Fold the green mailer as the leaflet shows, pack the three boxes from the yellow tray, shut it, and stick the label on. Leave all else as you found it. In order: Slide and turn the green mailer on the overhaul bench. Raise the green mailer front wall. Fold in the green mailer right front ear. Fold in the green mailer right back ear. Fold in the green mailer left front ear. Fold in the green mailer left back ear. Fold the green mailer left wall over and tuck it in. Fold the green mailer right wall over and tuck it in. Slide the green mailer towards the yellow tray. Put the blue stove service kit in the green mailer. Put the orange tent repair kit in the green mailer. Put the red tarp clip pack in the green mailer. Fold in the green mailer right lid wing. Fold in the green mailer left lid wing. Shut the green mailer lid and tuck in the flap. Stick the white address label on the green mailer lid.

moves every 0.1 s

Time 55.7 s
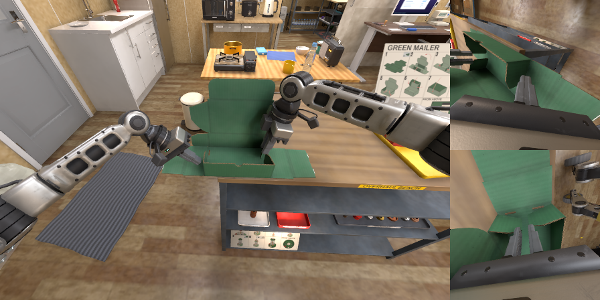C545 R532601347481598501498501400015e591546294 L477607340564576508423564501000e402573277 E500546

L468499530504497501500
L471498542506496500500
L477498546507495499500
L488499549508493498500
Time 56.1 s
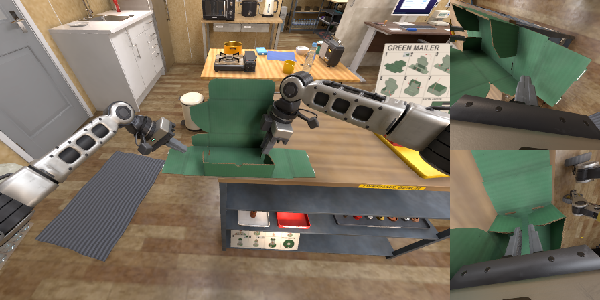C545 R532601347481598501498501400015e591546294 L465606356564575517424565502000e403570280 E500546

L500500551510492495500
L515501545510489490500
L524502533510488486500
L518504502506492490500
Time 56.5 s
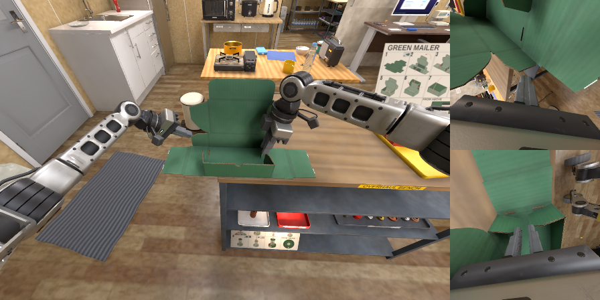C545 R532601347481598501498501400015e591546294 L470606374570562536433574502000e413573284 E500546

L507505474503496496500e479515473
L504504463501499499500
L510502465
L516501472
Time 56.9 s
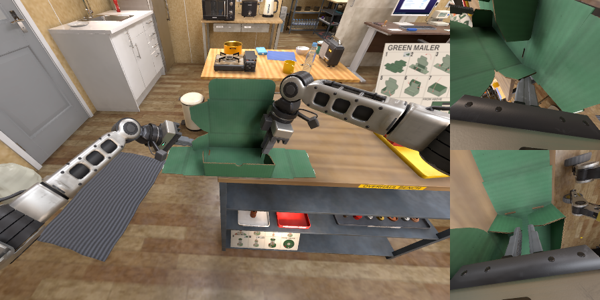C545 R532601347481598501498501400015e591546294 L473607361570559540436576501000e405577274 E500546

L520501477
L525501483
L528501489
L529500498
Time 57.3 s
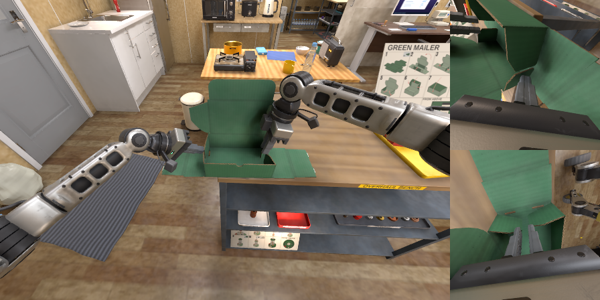C545 R532601347481598501498501400015e591546294 L482607353570559540436576501000e405580271 E500546

L528500505
L522500511
L517500513
L511500511
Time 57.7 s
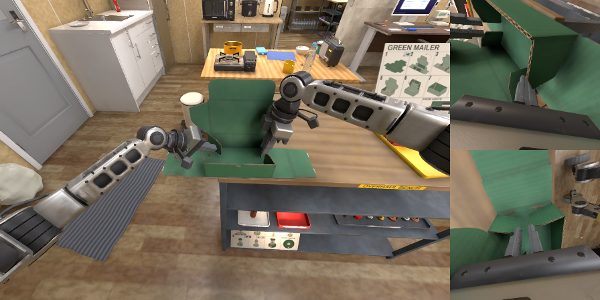C545 R532601347481598501498501400015e591546294 L492607357571559540436576501000e412581276 E500546

L506500506
L496501497
L486501489
L476500488
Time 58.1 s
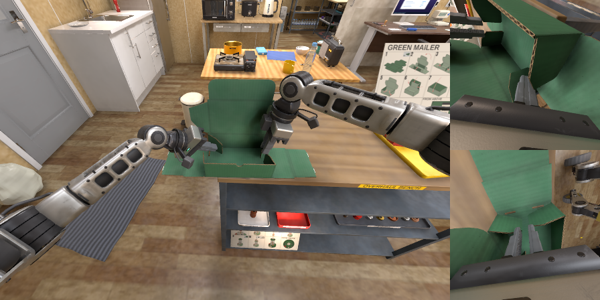C545 R531601347481598501498501400015e591546294 L490607356571559540436577501000e411581275 E500546

L470500491
L468501501
L467501508
L463498509
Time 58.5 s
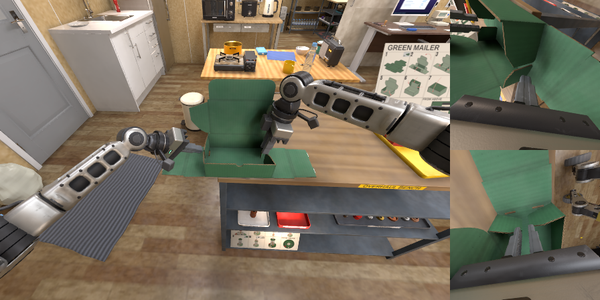C545 R531601347481598501498501400015e591546294 L477607355571559540436577501000e403579271 E500546

L457495504499501500500
L454495500498502499500
L454498498498502498500
L456506496498502498500
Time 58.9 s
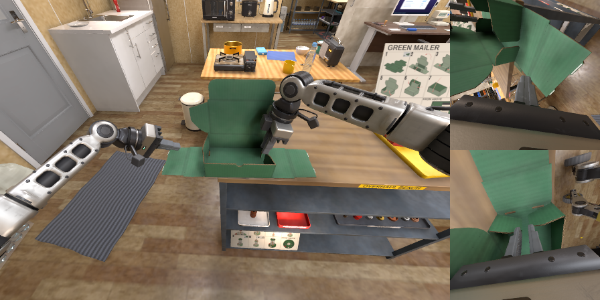C545 R532601347481598501498501400015e591546294 L458605356572558537437578501000e396575267 E500546

L459514495498502499500
L469527492498502499500
L481534491498502499500
L492525494
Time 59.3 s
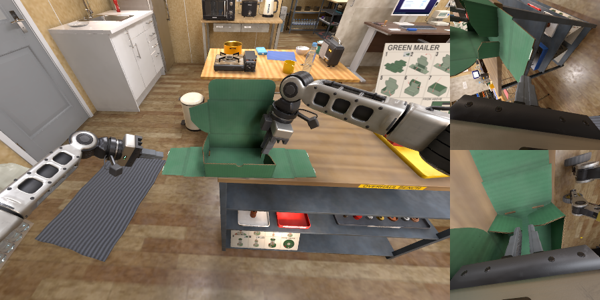C545 R532601347481598501498501400015e591546294 L444615352575558533439579501000e394576263 E500546

Le499499499
hold
hold
R503509498499500498505 L512511501
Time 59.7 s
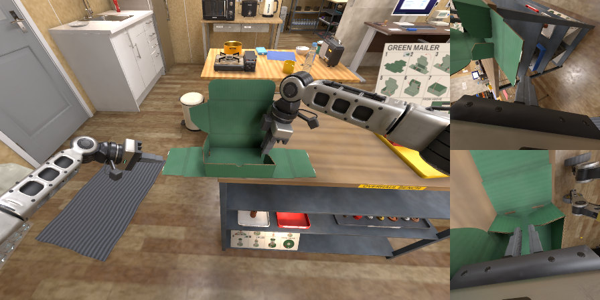C545 R531601347481598501498501400015e591546294 L444617352575558533439579501000e394576263 E500546

R503508498 L523518501
L521503501500501502500
L510478501500500504500
L504464501500500509500
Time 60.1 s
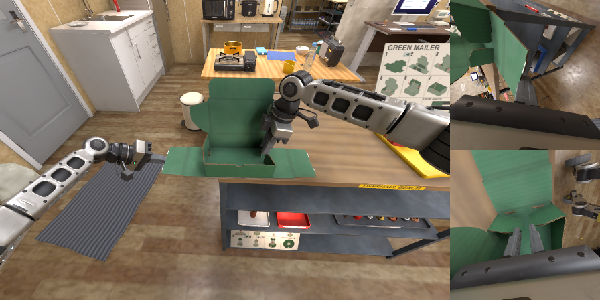C545 R531601347482598502498501400018e591545294 L451617352573560533436577501000e395577264 E500546

L507462500500500514500
L512463501500500516500
L516466501500500516500
L521469501500500514500
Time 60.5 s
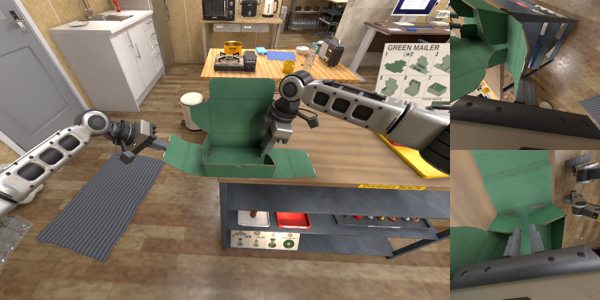C545 R532600347482598502498501400019e591545294 L455601352558574533421561502000e392568269 E500546

L526472500500500510540
L529480501501500501540
L531489501502499492540
L532498501502498489536
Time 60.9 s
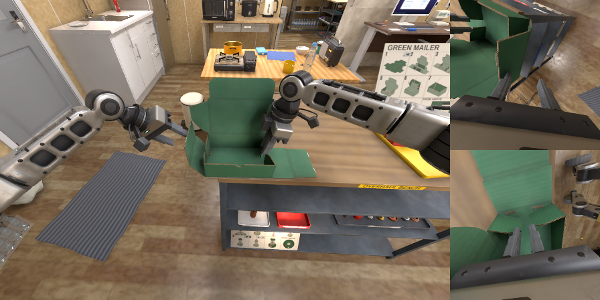C545 R532601347482598502498502400018e591545294 L466592352555576535419558502054e396567275 E500546

L532502501502498491525
L532502501502498494500
L530503501502498496496
L528507501503498500500
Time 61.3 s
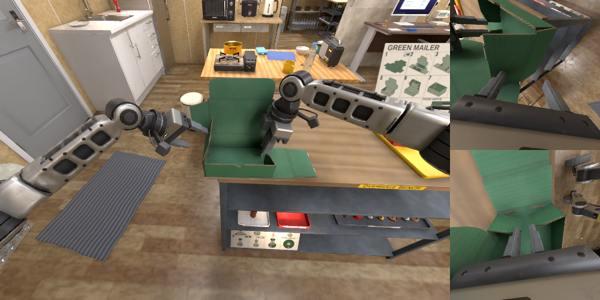C545 R532601347482598502498501400018e591545294 L479593352561568539425566501075e401572276 E500546

L526512502505497504489
L521516502506496509500
L513518502506496514490
L506517502506496517500
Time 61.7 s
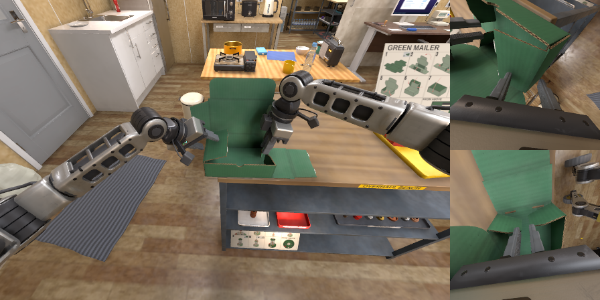C545 R532601347482598502498501400019e591545294 L488598352551571548418557503054e408575279 E500546

L500516502506496519490
L497514503506497520500e511497511
L496512503506497520493
L498512504507497520500
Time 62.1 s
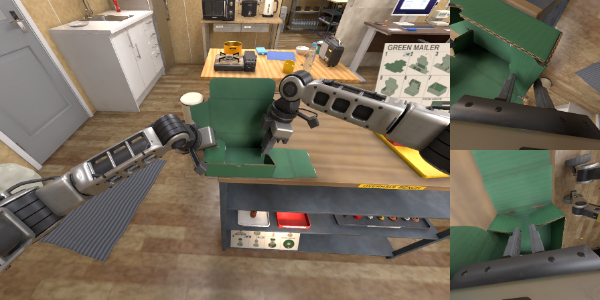C545 R531600347482598502498501400018e591545294 L487603353528577558405532503037e413575283 E500546

L500512504507498520493
L499512503506499520500
L497510502505499519496
L492507501503499513500
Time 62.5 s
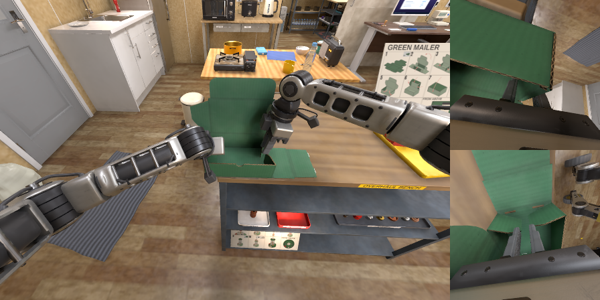C545 R532600347482598502498501400019e591545294 L487607354505575566400504502027e420575286 E500546

L490504501501500505472
L491502501
hold
L495502501
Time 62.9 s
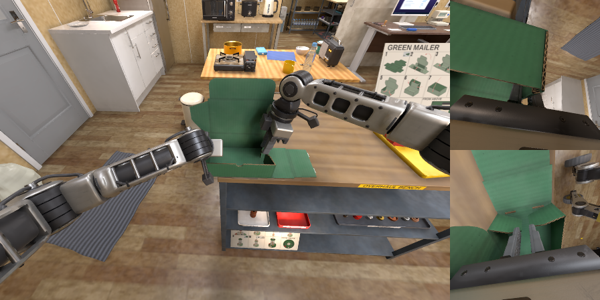C545 R532600347482598502498501400019e591545294 L485606354503574568400501503009e419575286 E500546

L498501501
hold
L498500501
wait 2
L498502501499499500506
L498504501
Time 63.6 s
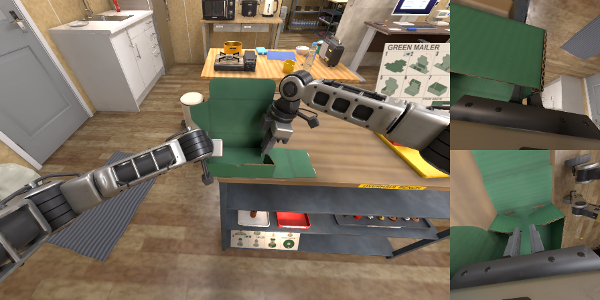C545 R531600347482598502498501400019e591545294 L485606354503574568400500504009e419575286 E500546

L498506501
L498510501
L498512501
L498514501499498501506
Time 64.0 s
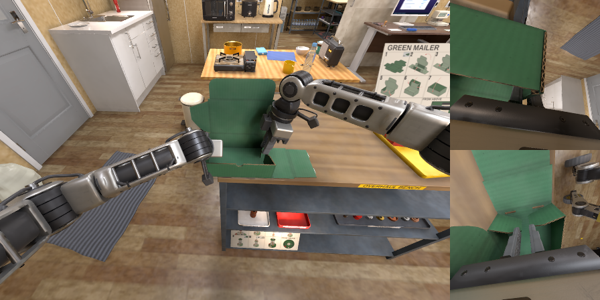C545 R532600347482598502498502400019e591545295 L485607354503573568400501504009e419575286 E500546

hold
L497512501498499500506
hold
hold
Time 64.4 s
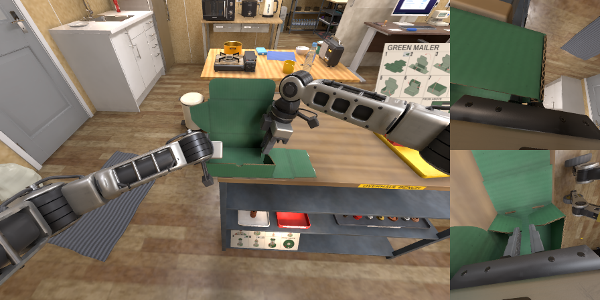C545 R531600347482598502498502400018e591545294 L485608354503574568400501504009e419575286 E500546

L498508501499498501490
R503506499 L498507501
R503494499 L499502500
R503480498498502500500 L499497499e500495503
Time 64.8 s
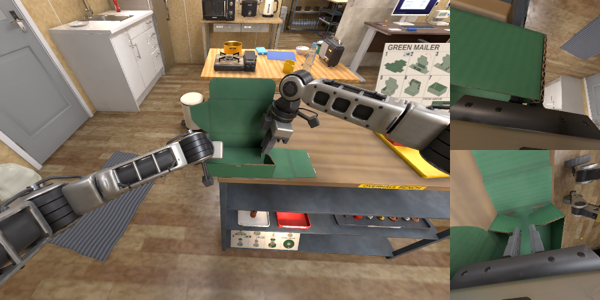C545 R532599347483598501498501400020e591545294 L485608354502573568400500503009e419575285 E500546

R500468495498511505500 L500490499
R500464493497520509480 L501485500
R505470493496524511500 L501484500
R513477497495525512500 L500484501
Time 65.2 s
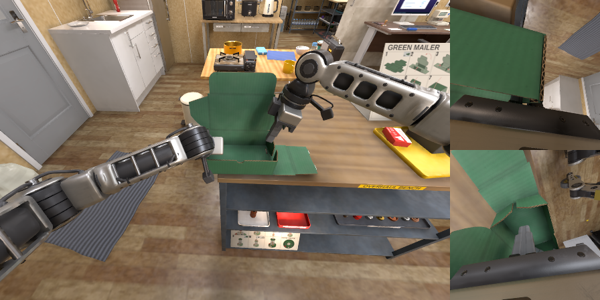C546 R533586344473596503474495403000e597542291 L485604353501574567400499502009e419573287 E500546

R521485500495525513500 L500484500
R527492501494525513500 L500485500
R532499502494524512500e526501475 L501491500
R536505503493524512500
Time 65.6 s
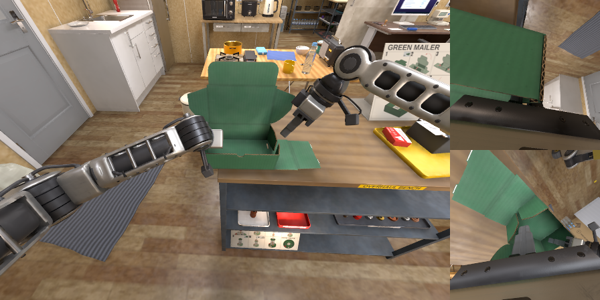C545 R544582345457590508443480420000e608542281 L485598353501574567400499502009e419571288 E500546

R540510503493523513500
R542515502493523514500 L500500500
R541520502492523514500
R540523502492523514500
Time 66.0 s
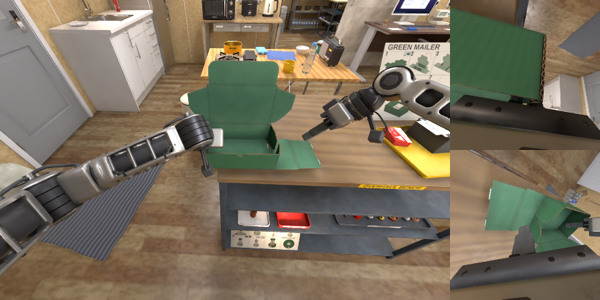C545 R561588345444581516426459446000e617545269 L485598353501574567400499502009e419571288 E500546

R538525503492522515500
R535528502492521515500
R528530503491521515500
R522531503491521516500
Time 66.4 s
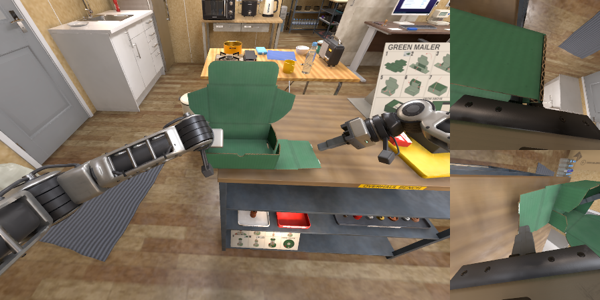C546 R576599346434570526425438477000e620549261 L485598353501574567400500502009e419571288 E500546

R512530504491520517500
R501529505492518516500e495516498
R483521504495511510500e495511501
R471512502e496506503 L500503500
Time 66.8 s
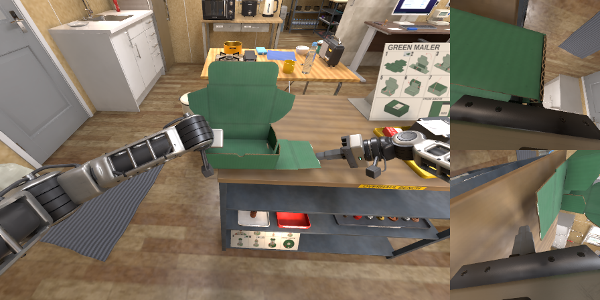C546 R576611348427558536438422502000e618556260 L485598353501574567400499502009e419571288 E500546

R477503500500501496500 L500517500
R491495500500500491500 L500529500
R496486500500500489500 L501527499
R494479500500500488500 L500518499
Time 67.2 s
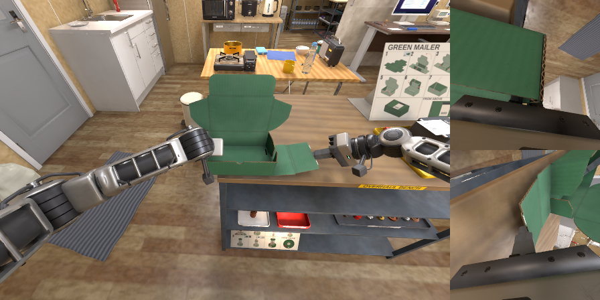C546 R570609348434565537430428503000e619552260 L485607353501574567400499502009e420575286 E500546

R490474500500500488500 L500508500
R485472500499500487500 L500503500
R480472501499500487500 L500502500499500500500
R475474501500500490540
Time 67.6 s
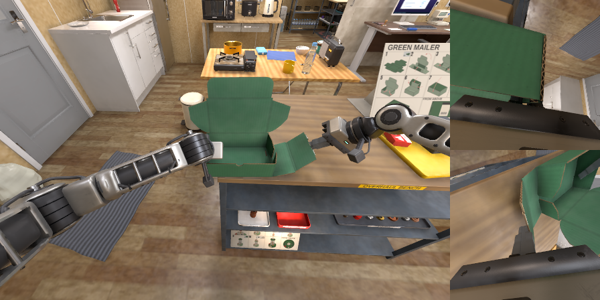C545 R564598349448577536418443503000e620545263 L485609354502574568400501502009e419576285 E500546

R471481501501500499540
R469489502502501508540
R469497502502502511540
R469501502502502509538e495505507
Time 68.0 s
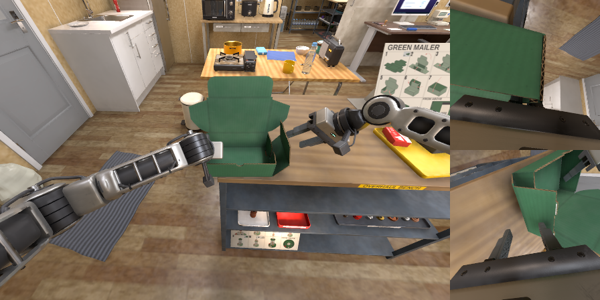C545 R552592349444573539421438503071e618546265 L485609354502574568400500502009e419576285 E500546

R469502502503502506500
R470503502503502503496
R472507502503503500500
R475512502504504496488
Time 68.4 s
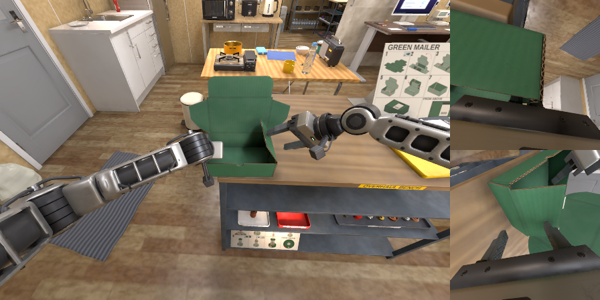C545 R539593350442568544425434503075e616548270 L485608354502574568400500502009e419576285 E500546

R481515502505504491500
R487517502505503486489
R494517503505503482500
R500516503506504481490
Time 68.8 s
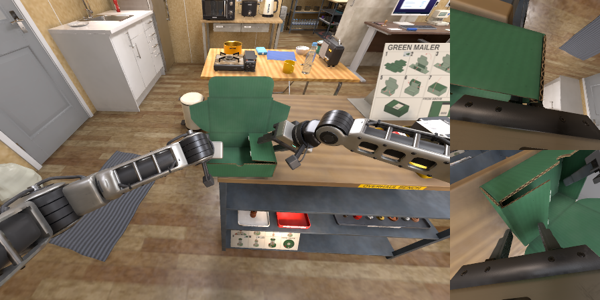C545 R533600351458574553414449503054e611550275 L485608354502574568400500502009e419576285 E500546

R503514502506504480500
R502513502505503480493
R502512503506502480500e483503516
R500513504506501480494
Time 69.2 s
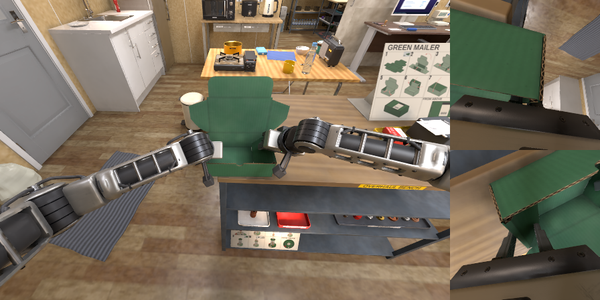C545 R534604352482577561403475504037e605553281 L485608354501574568400500502009e419576285 E500546

R501512503506501480500
R502511501505501481495
R507509501502500488500
R509506500500500496490
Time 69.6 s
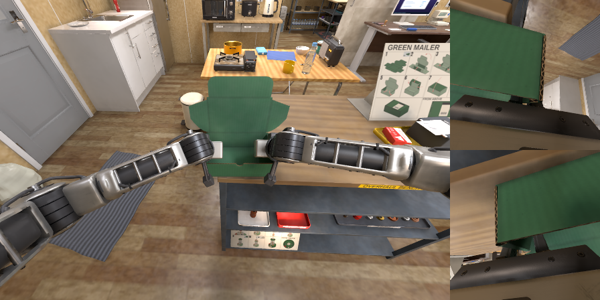C545 R535607353502574567400499504028e599555286 L485608354501574568400500502009e420576285 E500546

R509503500499500499472
hold
R505502501
R505501500
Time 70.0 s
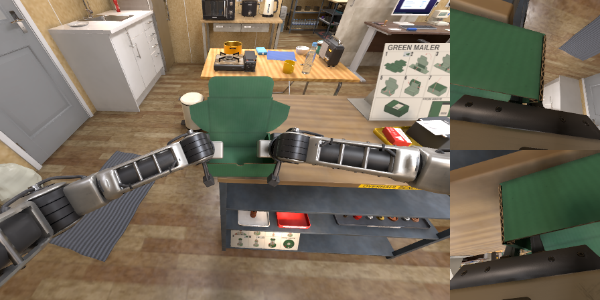C545 R536607353500574568400498503018e600554284 L485608354501574568400500502009e420576285 E500546

R504501500
hold
R501501501
hold
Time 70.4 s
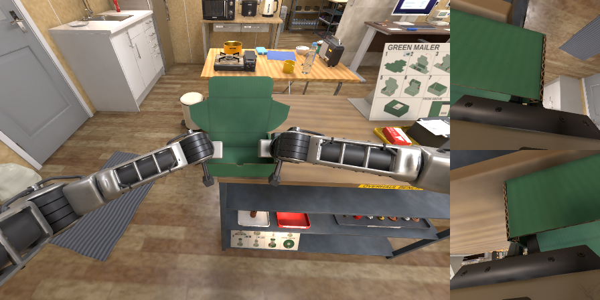C545 R537606352502574567400500503009e600554284 L485608354501574568400500502009e419576285 E500546

hold
R500503501499501500506
R500505501
R500507501
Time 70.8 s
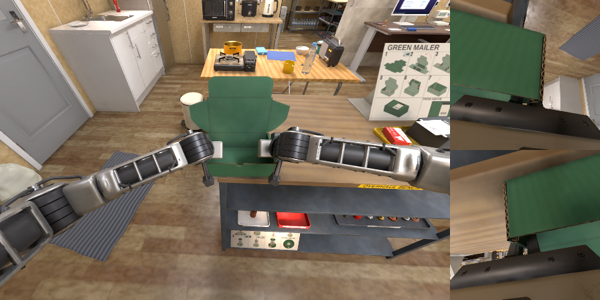C545 R537606353502574567400500503009e600554285 L485608354501574568400500502009e419576285 E500546

R501511500
R501513500499501500506
R501514500
R501512500499501500506
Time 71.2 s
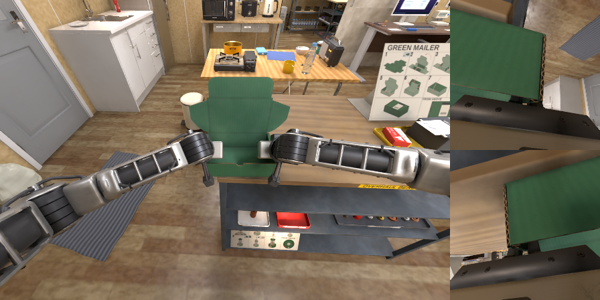C545 R537608353502574568400500503010e600555285 L485609354501574568400500502009e420576285 E500546

R501511500
hold
hold
R500504500499501500490 L500500499
R500499499 L500498499
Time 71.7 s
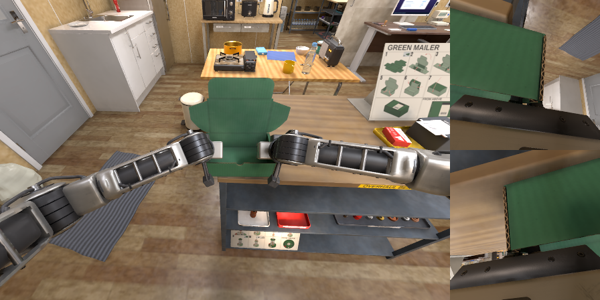C545 R537608353502574568400500503010e600555284 L485608354501574568400500502009e419576285 E500546

R500493499 L500493499
R500486500e500491504 L500486500e498491506
R500472501 L500472500
R500459501 L500459500
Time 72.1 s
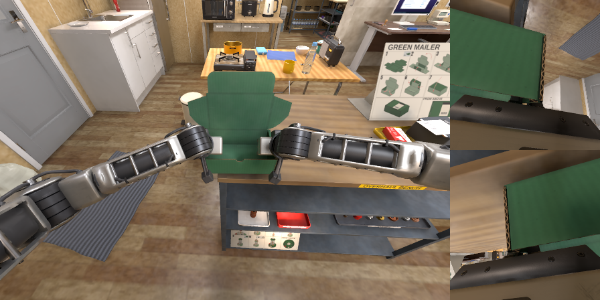C546 R537602352502574567400500503009e601552285 L484602353501574567400500502009e419572287 E500546

R500452501 L501453500
R500455500 L501456500
R500472501 L500472500
R500489501
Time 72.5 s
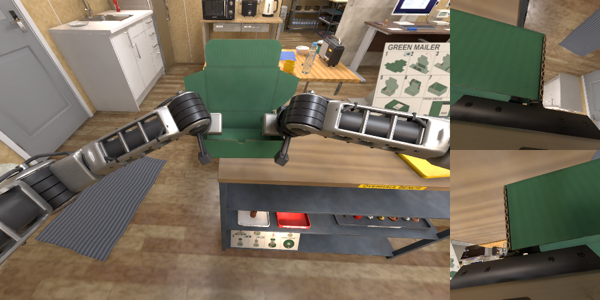C545 R537585352502574567400500503009e602545286 L484585354502574567400500502009e420567292 E500546

L501499500
hold
Re498496502
R500495500e499491502 L500495499e499492501
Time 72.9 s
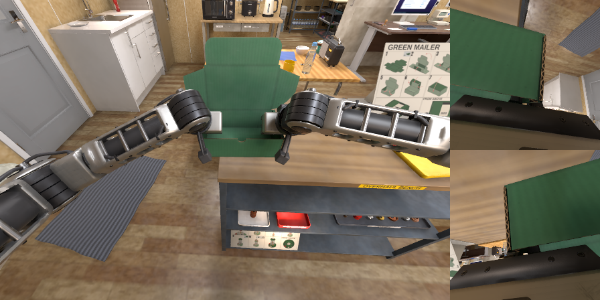C546 R537585352502574567400500503009e602545286 L484585354501574567400500502009e420567292 E500546

R500487500e499486501 L500487499e499485501
R500480500e499481501 L501480499e500480501
R500480500e498480501 L501480500e501480500
R500485500e498483501 L501485500e500483499
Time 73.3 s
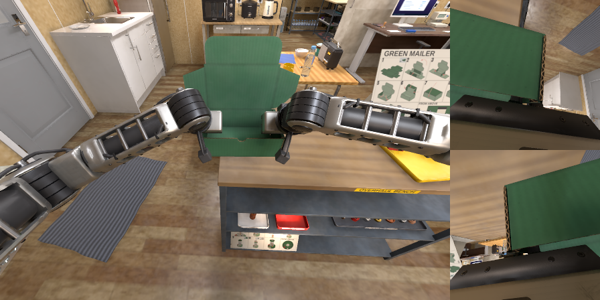C546 R537584352502574567400500503009e602544286 L484585354502574567400500502009e420566292 E500546

R500493500 L500492500
hold
hold
R500499501
